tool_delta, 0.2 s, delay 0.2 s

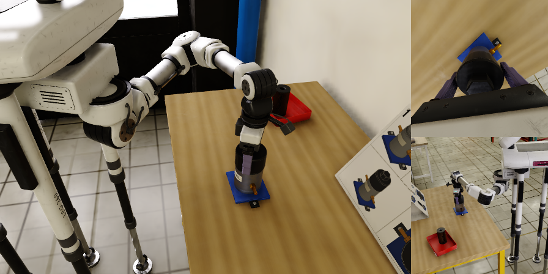R 121 584 635, 0 100 0, -31 0 -95, 91. Base. Camera 1535, 0 63 78, 100 0 0

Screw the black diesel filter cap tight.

R500500498500501404500 B500500500
